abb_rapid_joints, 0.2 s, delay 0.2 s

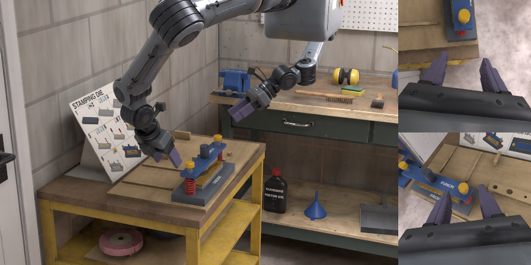R joints 1 54 -90 128 48 -26 -165, 244 -93 1050, 68 46 -57, 56 -83 0, 50. L joints 80 74 -125 106 -38 20 -166, 300 319 1035, -13 -56 -82, -97 24 0, 60. Torso joints 672. Base. Camera -415 1792 1710, 36 -87 -34, -92 -38 -1
T_ROB_R: MoveAbsJ [1.0,54.1,-90.4,128.2,48.4,-25.6,-164.7], vmax, fine, tool0;
T_ROB_R: g_MoveTo 49.8;
T_ROB_L: MoveAbsJ [80.1,74.4,-125.4,106.2,-38.4,20.3,-166.3], vmax, fine, tool0;
T_ROB_L: g_MoveTo 60.4;
Set_torso [672.4];
Set_base [0.0,0.0,0.0];

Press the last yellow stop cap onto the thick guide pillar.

T_ROB_R: MoveAbsJ [1.2,56.6,-89.8,134.5,47.8,-34.1,-166.7], vmax, fine, tool0;
T_ROB_L: MoveAbsJ [80.1,74.4,-125.4,106.2,-38.5,20.2,-166.3], vmax, fine, tool0;
Set_base [-0.1,0.0,0.0];
